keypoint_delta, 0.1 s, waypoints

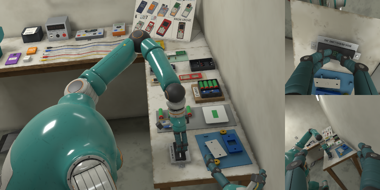R 167 712 759, 7 7 99, 90 42 -10, 126, tips 0 -75 146, 12 74 147, -12 74 147. L 44 954 1157, 2 100 -8, -19 8 98, 12, tips 0 17 146, 12 -10 146, -12 -13 147. Base. Camera 995, -6 52 85, 99 11 0

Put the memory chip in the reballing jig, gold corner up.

R500500500 L500486502499501505501501496t500498500i500496501m500500500 B500500500
